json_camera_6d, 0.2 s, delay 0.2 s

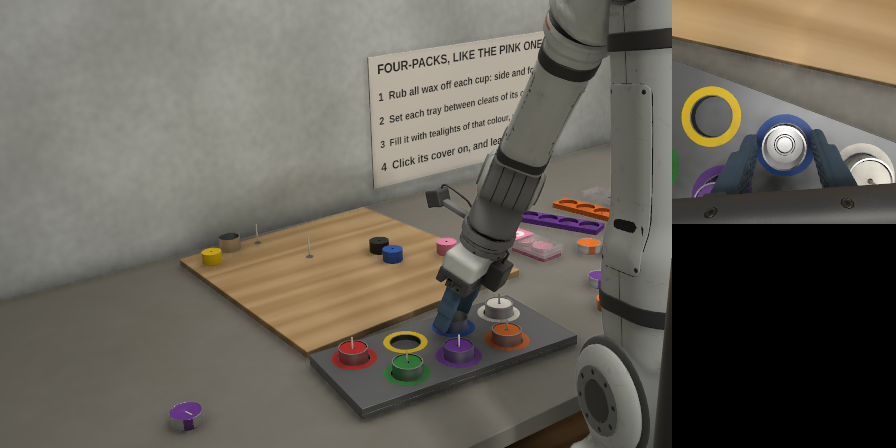R 163 125 1057, -24 81 54, 61 -31 73, 48. Base. Camera 529, -6 -94 -35
{"arm": {"position": [0.163, 0.125, 1.057], "rotation": [-0.755, -0.504, 0.420, 0.612, -0.310, 0.728], "gripper": 0.048}, "base": [0.000, 0.000, 0.000]}

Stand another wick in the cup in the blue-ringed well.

{"arm": {"position": [0.162, 0.109, 1.051], "rotation": [-0.755, -0.504, 0.420, 0.612, -0.310, 0.728], "gripper": 0.048}, "base": [0.000, 0.000, 0.000]}
